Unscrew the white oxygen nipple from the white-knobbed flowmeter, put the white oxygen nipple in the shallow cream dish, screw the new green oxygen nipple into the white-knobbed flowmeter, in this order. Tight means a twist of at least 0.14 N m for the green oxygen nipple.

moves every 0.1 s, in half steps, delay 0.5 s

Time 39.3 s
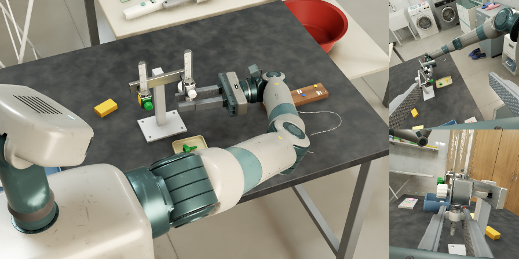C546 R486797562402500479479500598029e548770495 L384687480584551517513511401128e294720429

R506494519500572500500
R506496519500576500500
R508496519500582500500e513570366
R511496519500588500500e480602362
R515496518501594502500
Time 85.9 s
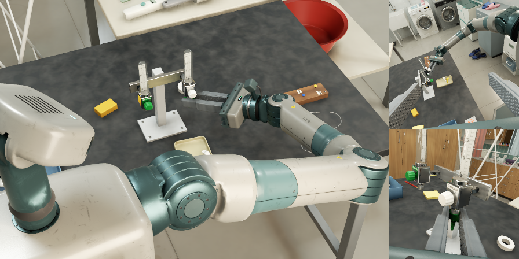C546 R491796565409521535536500593018e581757464 L384687480584552517513511401128e294720429

R500502497
hold
hold
hold
R500504500500510503524 L500498497
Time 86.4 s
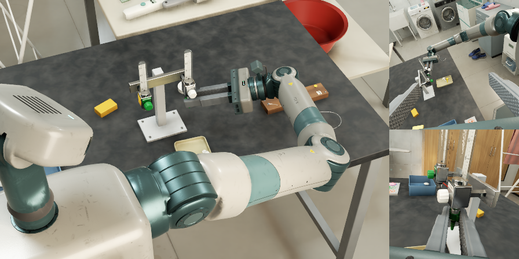C546 R491796564402521498498500600018e565766481 L384687480584551517513511401128e294720429

R498506501501522504500
R495506504501538510500e550502432
R493502504504552515500e568490413
R492500506504564517500e573482404
R492500509506572519500e564494393
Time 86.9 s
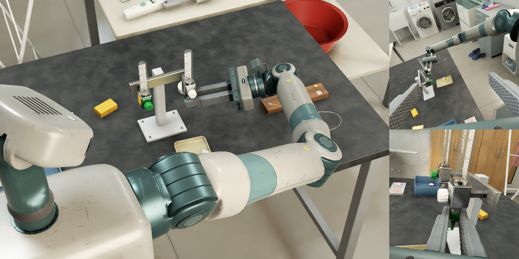C546 R491796563402521494494500600018e563766483 L384687479584551517513511401128e294720429

R495500512504578517500
R499502514506584516500
R503500516507592515500
R510498518508600512500
R515496518506606508500 L497498497
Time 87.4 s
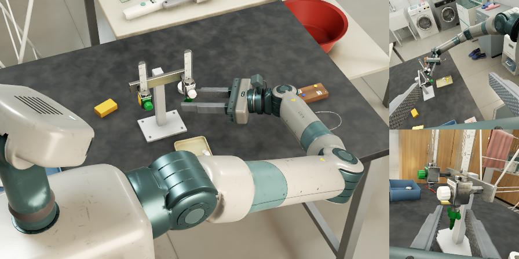C546 R490797565404513523523499597042e573766471 L384687479584551517513511401128e294720429

R523496518504608505500
R523494515503604503500e319668420
R523494512503598503500e293656447
R519494507501580502500e304624469
R514496504501560502500e335590485
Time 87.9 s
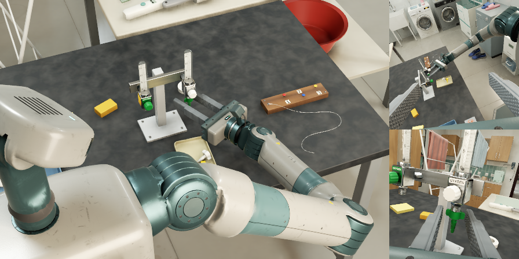C546 R489798569432502573573499568042e575778447 L384687479584551517513511401128e294720429

R507496502500538500500e390552496 L502498496
hold
R502498499
hold
hold
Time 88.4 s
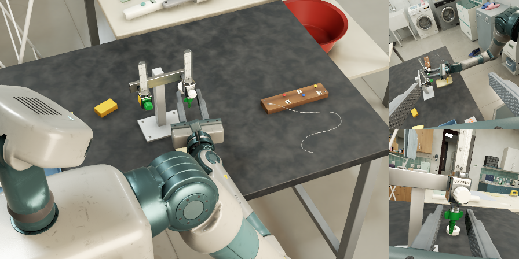C546 R494797572489500599599500511042e544809431 L384687480584551516513511401128e294720430

hold
hold
hold
R502498499
hold
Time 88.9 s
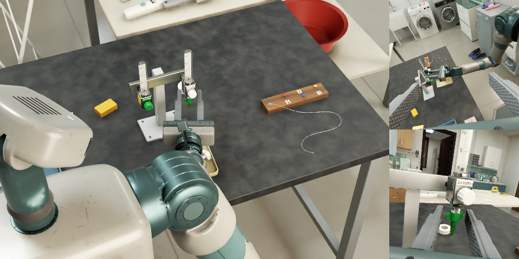C546 R494797572501501600600500499042e531815430 L384687479584551517513511401128e294720429

hold
R502496499501498502460
R500496500501496502460
R499498498501488502473
R496498498500478500500 L500498497
R490498498500458500500
R483498496500436500500
R478498492500416500500
R475498489500406500500
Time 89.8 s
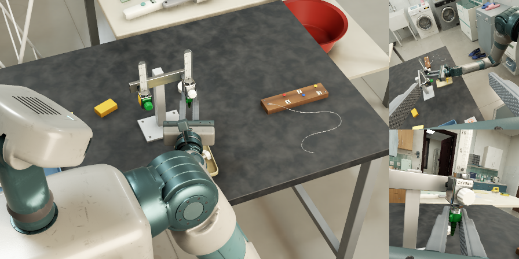C546 R494797572500500600600500500018e531815430 L384687479584551517513511401128e294720429

R477498485500402500500
R479498481498404501500
R485498482497418500500
R490498485497438500500
R495498491497460500500e516452562
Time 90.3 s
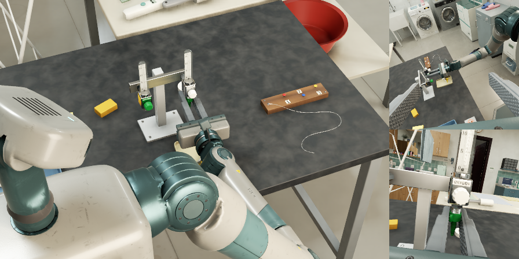C546 R491797572464500593593500536018e553802434 L384687479584551517513511401128e294720430

hold
R500498497
hold
hold
hold
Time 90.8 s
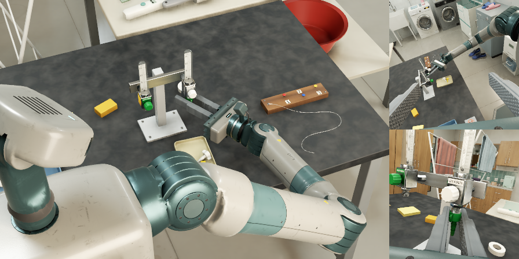C546 R487797569419499559559500581018e572780450 L384687480584551517513511401128e294720429

R504498502500510500524
R505498506500522500500
R508498509500546500500
R512496511500566500500
R517496511500586500500
R525496511500596500500
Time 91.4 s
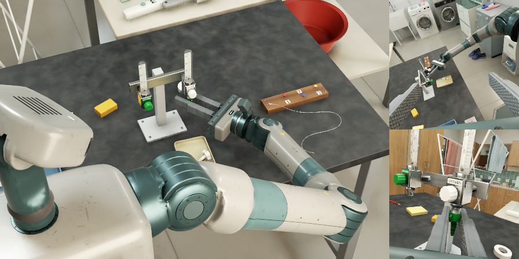C546 R487797568416500554554500584018e573777454 L384687480584551517513511401128e294720430

R529496510500600500500
R531496505500598500500e310650436
R527496501501586502500e302632455
R519496497498566501500e321602471
R512498495498544501500e372564488
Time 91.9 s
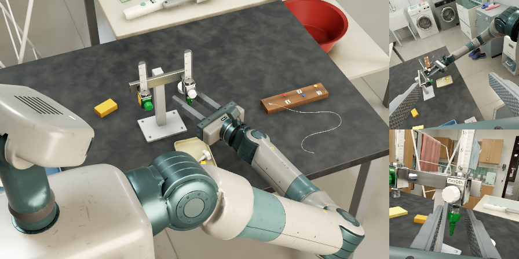C546 R489797571436500577577500564042e570786443 L384687480584551517513511401128e294720429

Re424534496
hold
hold
hold
hold
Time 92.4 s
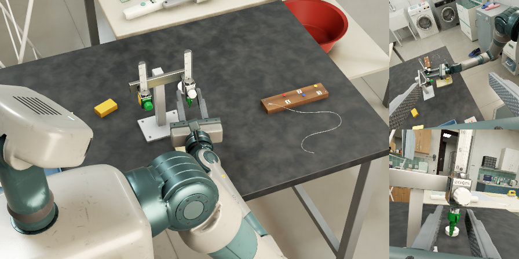C546 R494797572490500600600500510042e539811431 L384687480584551517513511401128e294720430

R500496500503500500460
R500496500503500500460
R500498500503498500460
R499498498500490500500
R496498498500480500500
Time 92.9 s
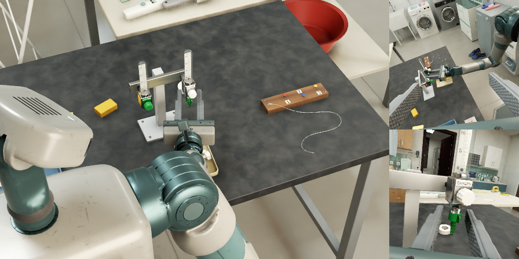C546 R494797572501501600600500499042e530815430 L384687479584551517513511401128e294720430

R490498498500460500500
R483498496500440500500
R478498492500420500500
R475498489500406500500
R474498485500400500500
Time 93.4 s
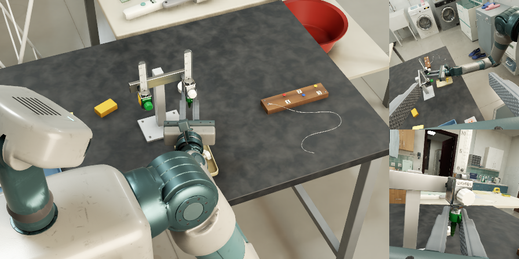C546 R494797572498500600600500502018e530815430 L384687479584551517513511401128e294720429

R476500481500400500500
R480500480499404498500e569376625
R483498477499408498500
R488498476499412498500
R492498478499416498500e463458636
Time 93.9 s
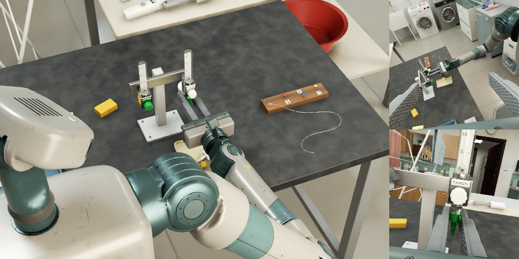C546 R490797571453499589589500547018e559798436 L384687479584551517513511401128e294720430

R495498478499420498500e429494630
R497498481497432497500e417510615
R500498484497446497500
R499498490497464497500
L502498496
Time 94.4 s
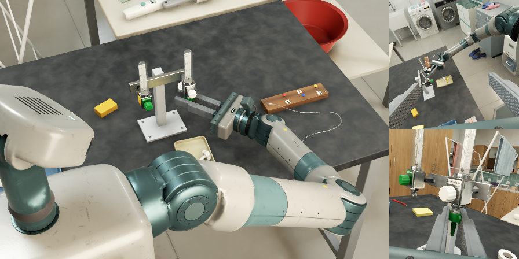C546 R486797567409498542542500591018e573776458 L384687480584551517513511401128e294720429

R503498497
hold
hold
L500498497
R500498497500500500500
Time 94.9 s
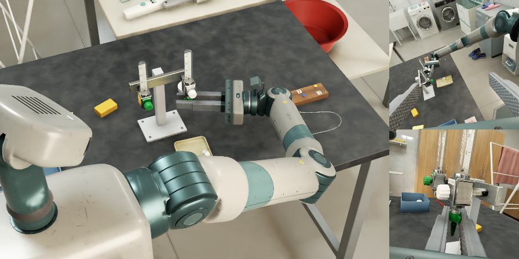C546 R486797564400499503503500600018e560775479 L384687480584551517513511401128e294720429

hold
hold
hold
hold
hold
hold
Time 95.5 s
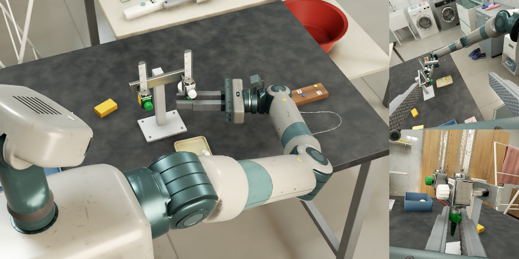C546 R486797564400500501501500600018e559775481 L384687479584551517513511401128e294720429

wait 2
R501496502500510500524
R504498507500522500500
R503496513500542500500e560492431
R504496515500560500500e580480409
R504496517500574500500e582484389
R507498518500582500500e560508379
R510500518498586501500e531542372
R515500518498592501500e496576368
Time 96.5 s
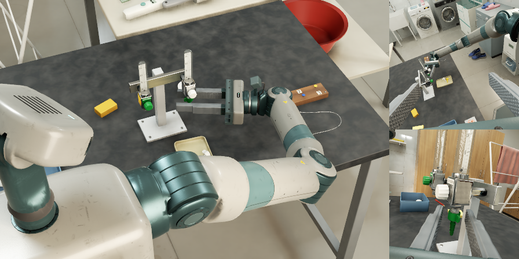C546 R486797565400500507507500600042e560775479 L384687480584551516513511401128e294720430

R521498516498598501500
R527498514500604500500
R533498511500608500500
R535496507500610500500e318664415
R532494504501606502500e283656442 L497500497
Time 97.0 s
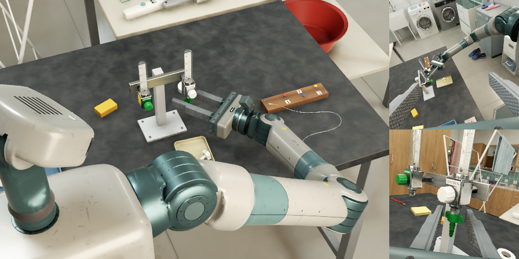C546 R486797569416500554554500584042e573774458 L384687479584551517513511401128e294720429

R528492500501594502500e274632465
R521492498501574502500e299598482
R515494496501552502500e345564493
R507496496
hold
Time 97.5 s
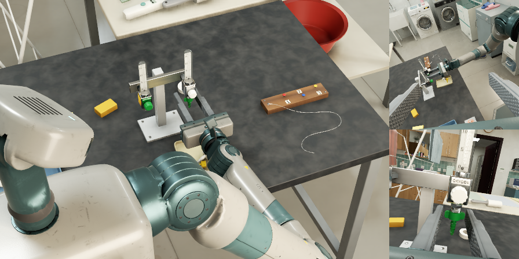C546 R492798572469501595595499531042e557799435 L384687479584552516513511401128e294720430

hold
R502498499500502500500
hold
hold
hold
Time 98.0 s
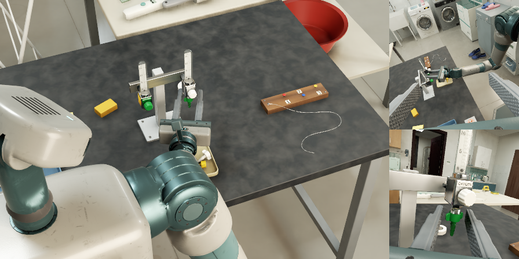C546 R495797572510500599599500490042e524817430 L384687479584551517513511401128e294720430

R499498498500498500460
R499498498500496500460
R497498500500490500463
R496498498500480500500
R489498499500460500500
R482498497500440500500
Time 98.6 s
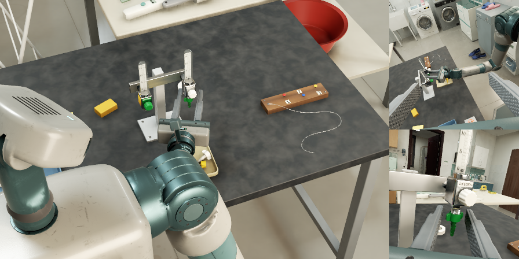C546 R495797572512500599599500488042e522818430 L384687479584551517513511401128e294720429

R476500494500418500500e691392527
R474500491500406500500e693366546
R473500486500400500500e677346573
R475498482500398500500e648338600 L498500501
R478498480498400501500e608346621
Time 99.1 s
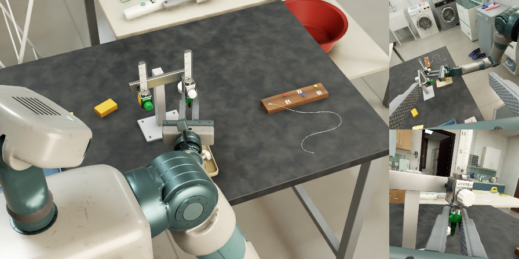C546 R494797572498500600600500502018e531815431 L384687479584551517513511401128e294720430

R481498477498402501500e562368636
R483500477497406500500
R489500478499414498500
R492500478499422498500
R495500478499428498500
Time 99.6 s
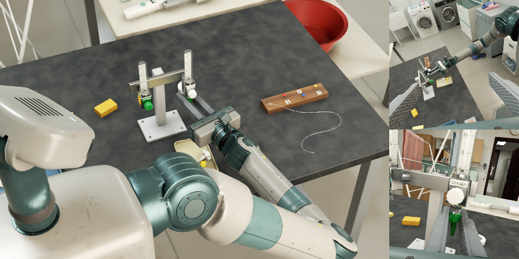C546 R489797571438499578578500562018e567790441 L384687479584551517513511401128e294720429

R496500480499430498500 L499498496
R499500480499432498500
R500500482500436497500
R503500485500446497500
R502500487499458498500
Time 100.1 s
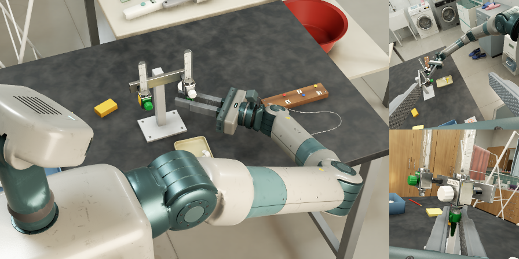C546 R486797566404499528528500596018e572770467 L384687480584551517513511401128e294720429

R504498492499474498500
hold
hold
hold
hold
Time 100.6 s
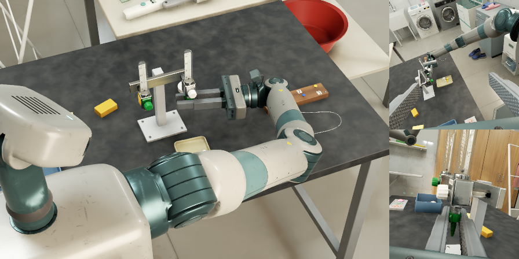C546 R486797562401499485485499599018e554770490 L384687479584551517513511401128e294720429

R500498497500500500500 L500498497
hold
hold
hold
hold
